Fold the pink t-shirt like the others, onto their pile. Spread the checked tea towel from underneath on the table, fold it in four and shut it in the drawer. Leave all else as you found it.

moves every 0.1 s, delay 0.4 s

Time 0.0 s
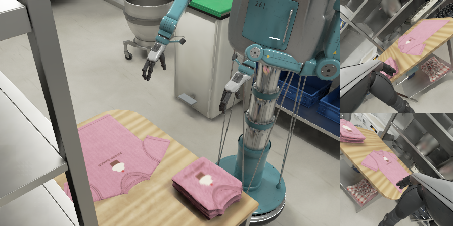C538 R484711600500600500434500425096t515488623i521606624m504606625e529636679 L563712543500600500566500575096t515512623i521394624m504394625e651668545

hold
B502497499
B506490497
B511480495
B517469493
B522461491
B525454489
B528449488
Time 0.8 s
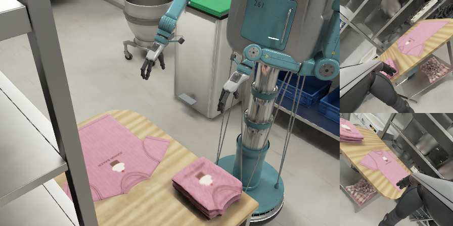C538 R481711601499600500433500426096t515488623i521606624m504606625e527636680 L560712543500600500567500574096t515512623i521394624m504394625e649668545

B530446487
B530445486
B530446487
B528449488
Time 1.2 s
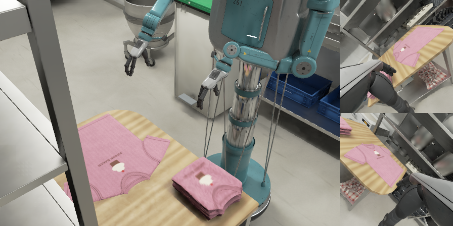C538 R461711610500600500431500428096t515488623i521606624m504606625e511636686 L537712550500600500569500572096t515512623i521394624m504394625e629668549

B526453488
B523459490
B518467492
B513476494
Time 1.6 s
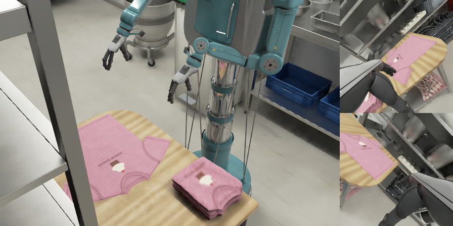C538 R434711623500600500428500431096t515488623i521606624m504606625e487636697 L508712560500600500572500569096t515512623i521394624m504394625e600668555

B508485496
hold
hold
hold
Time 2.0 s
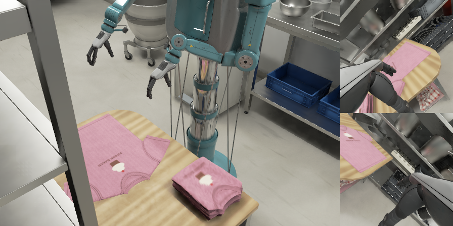C538 R415712633500600500426500433096t515488623i521606624m504606625e470636706 L487712567500600500574500567096t515512623i521394624m504394625e578668560

hold
hold
hold
hold
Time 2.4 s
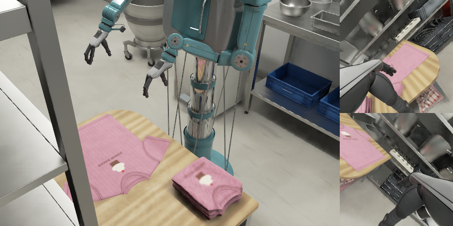C538 R414711634500600500426500433096t515488623i521606624m504606625e466636708 L485712568500600500574500567096t515512623i521394624m504394625e573668561

hold
R500497492t500503501i500497501m500497500 L499497491t500497501i500503501m500503500
R500494484t500508501i500492501m500491500 L498494482t500492501i500508501m500509500
R500492477t500512501i500489501m500488500 L498492476t500489501i500511501m500512500
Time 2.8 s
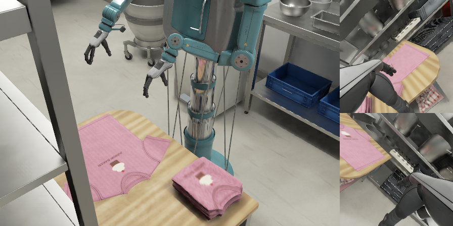C538 R413711634500600500426500433096t515488623i521606624m504606625e467636708 L485712568500600500574500567096t515512623i521394624m504394625e574668561

R501491475t500512500i500488500m500488500 L498491473t500488500i500512500m500512500
R501491473t500511500i500489500m500488500 L498491471t500489500i500511500m500512500
R500490471t500512500i500489500m500488500 L498490468t500488500i500511500m500512500
R500489468t500514500i500488500m500488500 L498489466t500486500i500512500m500512500
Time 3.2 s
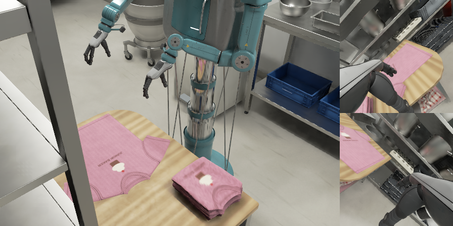C538 R413710630500600500426500433092t515493624i521600626m504601625e466637706 L485711563500600500574500567092t515507624i521400626m504399625e574668559

R501488467t500507500i500494500m500493500 L497488465t500493500i500506500m500507500
R501488466t500507500i500496500m500498500 L497488463t500493500i500503500m500502500
R501488465t500499500i500498500m500498500 L497487462t500501500i500502500m500502500e498494475
R501488465t500503500i500496500m500496500 L497487462t500497500i500504500m500504500e498493475
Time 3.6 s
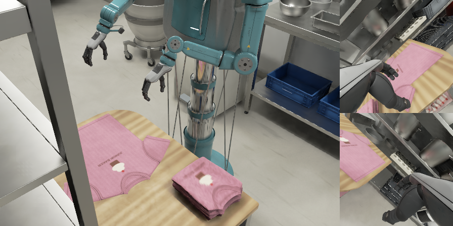C538 R414706618500600500426500433064t515507624i521586626m504586625e464643699 L484706551500600500574500567063t515493624i521414626m504414625e574667552

R501488464t500505499i500495499m500497499 L497487462t500496500m500503500e498492477
R501487464t501517498i500489499m500494499 L497487462t501484498i500510499m500505499
R501487465t500501500i500499500m500499500 L497487462t499500500i500501500m500501500
R501488466 L498488462t500502500
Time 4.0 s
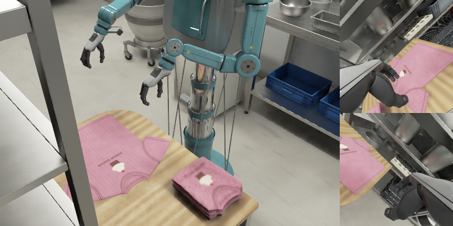C538 R414701603500600500426500433051t515514624i521580626m504581625e461650688 L483701535500600500574500567051t515486624i521420626m504419625e573666543

R501489467 L498488463
R500489469 L497489465
R501489470i500501500 L497489468t500501500
R500490472 L498490470
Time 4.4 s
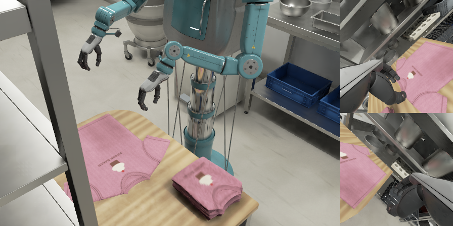C538 R414695588500600500426500433037t516523624i521573625m504576625e458654674 L482696519500600500574500567039t516479624i521426625m504424625e572662534

R501491474 L498491472
R501492477 L498492475
R500494481 L499493479
R500496489 L499495488
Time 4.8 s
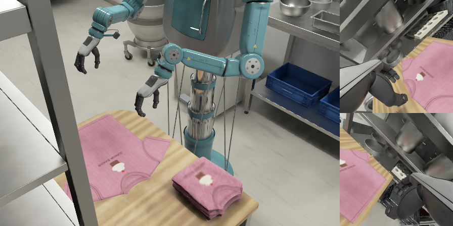C538 R415691575500600500426500433045t515517624i521576625m504577625e455656661 L481691504500600500574500567045t515483624i521423626m504423625e570658526

L500498496
hold
hold
hold
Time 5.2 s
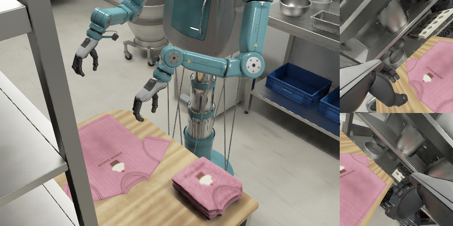C538 R415688566500600500426500433045t515517624i521577625m504577625e454655651 L480688494500600500574500567045t515483624i521423626m504423625e569655521

R500502500 L499501500
R500505500e501506500 L499505500e499506501
R500510500e502512499 L500510500e499513502
R500516500e502518498 L501516500e499519503
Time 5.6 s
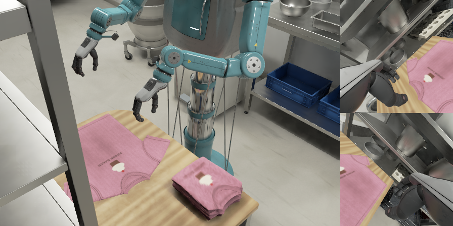C538 R415687565500600500426500433045t515517624i521577625m504577625e454655650 L480687494500600500574500567045t515483624i521423626m504423625e569654521

R499520500e503522498 L500520500e499522504
R500524500e504524499 L500525500e499525505
R500526500e504524499 L500527500e499525505
R500524500e503523499 L500524500e499524503
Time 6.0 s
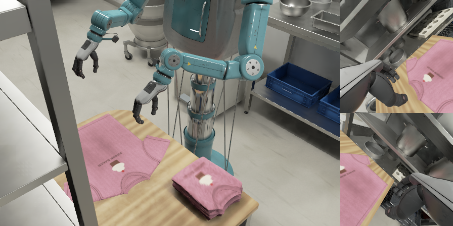C538 R415691565500600500426500433045t515517624i521577625m504577625e454658650 L480691494500600500574500567045t515483624i521423626m504423625e569657521

R500521500e502523499 L500521500e499523502
R500521500e501523499 L500520500e499523501
R500522500e501523499 L500521500e499523501
R500520500e500523499 L500520500e499523501
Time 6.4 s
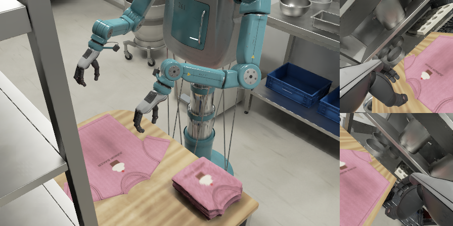C538 R415701565500600500426500433045t515517624i521577625m504577625e456668649 L480701494500600500574500567045t515483624i521423626m504423625e568667523

R500520500e500523499 L500521500e499523501
R500522500e501523499 L500522500e499523502
R500522500e501523499 L500521500e499523501
R500521500e501523499 L500521501e498523501
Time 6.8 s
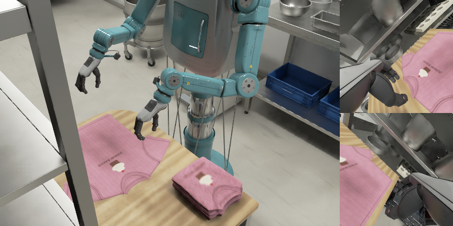C538 R415710565500600500426500433045t515517624i521577625m504577625e457677649 L480710494500600500574500567045t515483624i521423626m504423625e568677524

R500521500e501523499 L500522500e498523501
R500520500e500522498 L500521500e498523501
R500519499e500522498 L500520500e498523501
R500521499e501523498 L500521500e498523501
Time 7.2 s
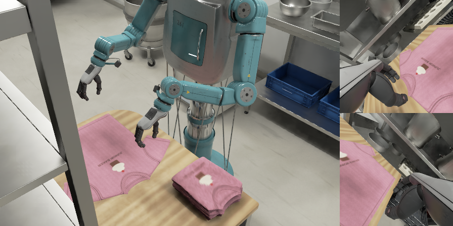C538 R415719565500600500426500433045t515517624i521577625m504577625e457687648 L480719494500600500574500567045t515483624i521423626m504423625e568687524

R500521500e500523499 L500520500e498523500
R500521500e500523499 L500521500e498523501
R500521500e501523499 L500521500e498523501
R500520500e501523498 L500520500e498523501
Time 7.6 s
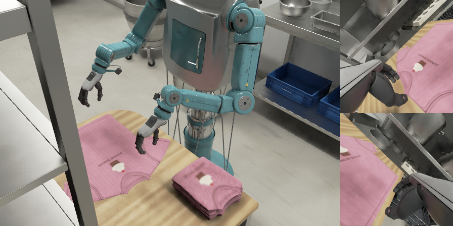C538 R415728565500600500426500433045t515517624i521577625m504577625e457697648 L480728494500600500574500567045t515483624i521423626m504423625e567697525

R500518501e500523498 L500518500e498523501
R500514501e499523498 L500514500e497523500
R500509500e500517497 L500509500e497517501
Re501508497 Le497509502
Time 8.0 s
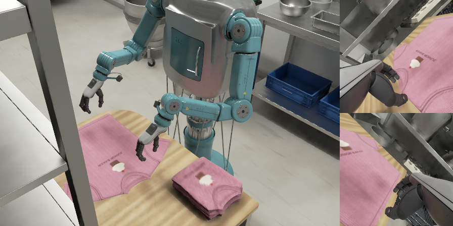C538 R415737565500600500426500433045t515517624i521577625m504577625e458707647 L480737494500600500574500567045t515483624i521423626m504423625e567707525

hold
R500501500
hold
hold
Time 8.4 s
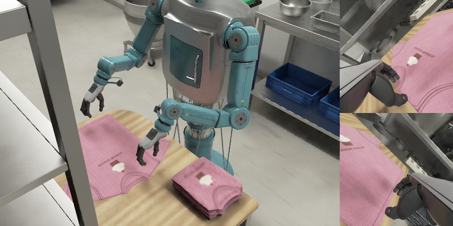C538 R415742565500600500426500433045t515517624i521577625m504577625e458716647 L480742494500600500574500567045t515483624i521423626m504423625e566716526

hold
R501506500 L500506501
R502512499 L499512501
R502515499 L499516501
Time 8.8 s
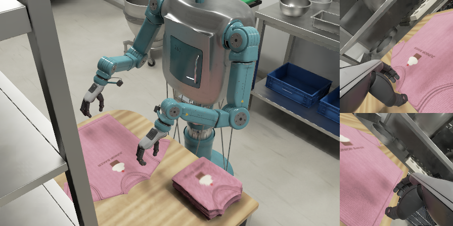C538 R415742565500600500426500433045t515517624i521577625m504577625e458716646 L480742494500600500574500567045t515483624i521423626m504423625e566716526

R502516499 L499517501
R502516499 L499516501
R501514499 L499513501500499500500
R501508500499499500500 L500508501
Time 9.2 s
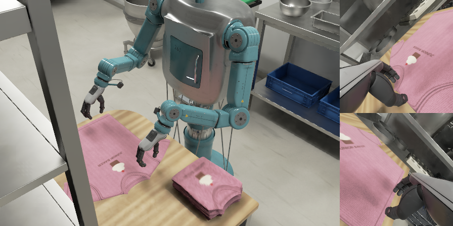C538 R415745565500600500426500433045t515517624i521577625m504577625e459717647 L480745494500600500574500567045t515483624i521423626m504423625e566717527

hold
R500500501500500500500
hold
hold
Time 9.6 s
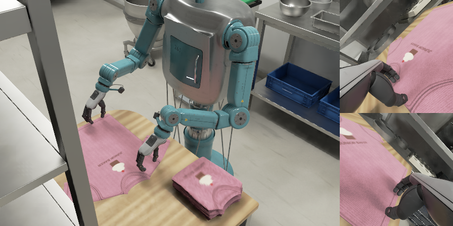C538 R416751565500600500426500433045t515517624i521577625m504577625e461718647 L479751494500600500574500568045t515483624i521423626m504423625e566718529

R500501499 L500501500
R500503499 L499503500
R500505500 L499504500
R500505500 L500504500
R500505500 L500505500500501500500
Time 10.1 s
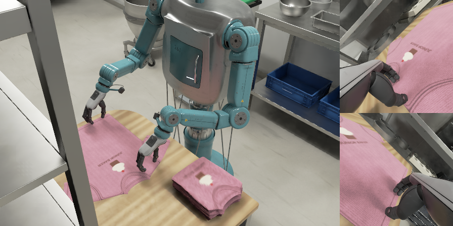C538 R416752565500600500426500433045t515517624i521577625m504577625e461718648 L479752494500600500574500568045t515483624i521423626m504423625e567718529

R500505500 L500505500
R500505500 L500505500
R499505500 L500505500
R500500500 L500500500
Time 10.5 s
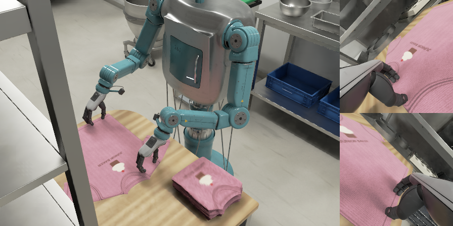C538 R416753565500600500426500433045t515517624i521577625m504577625e461718648 L479753494500600500574500568045t515483624i521423626m504423625e567718529

hold
hold
hold
hold
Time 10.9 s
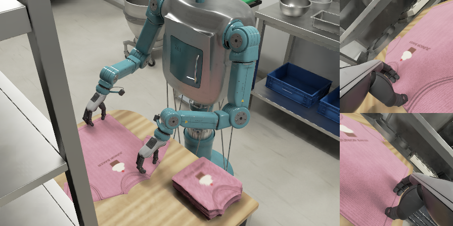C538 R416754565500600500426500433046t515516624i521576625m504577625e461718648 L479754494500600500574500567045t515483624i521424625m504423625e567718529

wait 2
R500502500 L501501500
R500503500 L500502500
R500504500t500501500 L500503500
Rm500500501
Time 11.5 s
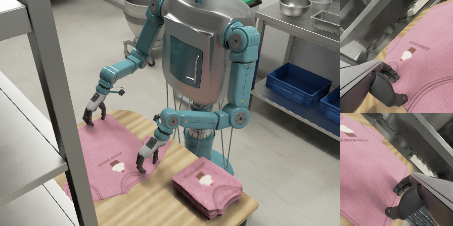C538 R416754565500600500426500433045t515517624i521576625m504577625e461718648 L479754494500600500574500567045t515483624i521423626m504423625e567718529

L500503500
Rt500502500i500499500m500499500 L500504500t500498500i500502500m500501500
Rt500505500i500497500m500499500 Lt500495500i500503500
Rt501512498i500493499m500496499 Lt500488499i500507499m500504500
Rt501519497i500489498m500494499 Lt501482497i500512498m500506499
Rt501518497i500489498m500494499 Lt501483497i500512498m500507499
Rt501515497i500489498m500494499 Lt501487497i500511498m500507499
R501504501t500507499i500493499m500495500 Lt500495499i500506499
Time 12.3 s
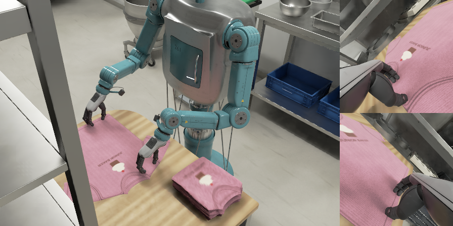C538 R416754565500600499426499433044t515517624i521576625m504576625e461718648 L479754494500600500574501567044t515483624i521424625m504424625e567718529

Rt500500501i500498500 Lt499502501i500502501
Rt499495502i500501501 L501503500t499505502i500499501m500501501
Rm500499501 Lt499505502
Rt499495501 L500504500
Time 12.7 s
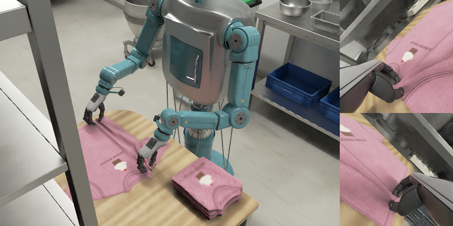C538 R416755564500600500426499433017t516535621i521565623m504570624e461718648 L479755494500600500574500567016t516465622i521435624m504431624e567718529

Rt499495501i500502501m500500501 Lt500503501i500498501
Rt499493502i500504501m500502501 Lt500506501i500495501m500498501
Rt499491502i500506501m500503501 Lt500508501i500494501m500496501
Rt500491502i500506501m500504501 Li500493501
Rt500491501i500505501 Lt499507501i500493501m500496501
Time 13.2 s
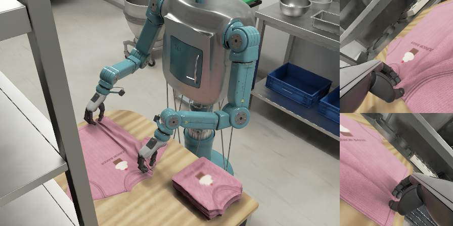C538 R416755565500600499426499433015t516534622i521563624m504566624e462718648 L479755494500600500574501567016t516467623i521438624m504434624e567718529

Rt500495501i500502501m500501501 L501503500t500503501i500497501m500499501
Rt500500501i500500501 Lt500498500i500499500
Rt500507499i500497499m500499500 L500504500t501492499i500504500m500502500
R500504501t501511497i500494498m500497499 Lt501486497i500507499m500504499
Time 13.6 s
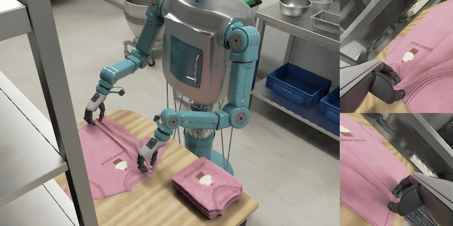C538 R416754565500600499426499433023t515529623i521568625m504568625e462718648 L479754494500600500574500567024t515472624i521434624m504432624e567718529

Rt501513497i500492498m500496499 Lt501486496i500508498m500504499
Rt501515495i500490497m500495498 Lt501483494i500512496m500506498
Rt501515495i499490497m500495499 L501503501t501486495i499510497m500506499
Rt501515494i499490497m500494499 Lt501487495i499510497m500505499
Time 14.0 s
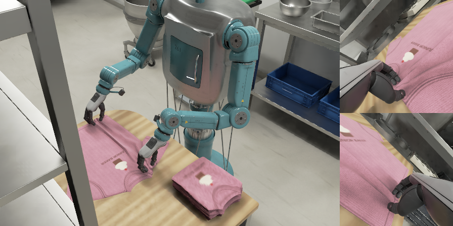C538 R416754565500600499426499433022t515530624i521567625m504568625e462718648 L479754494500600500574500567022t516470624i521434625m504433625e567718529

R500503500i499491497 L500503501t501488495i499510497m500505499
Rt501511496m500496499 L500504500t501489496i500510497
R500504500t501509497i500492498m500497500 Lt501491497i500508498
Rt501507498i500494499m500498500 Lt501493498i500507498m500502500
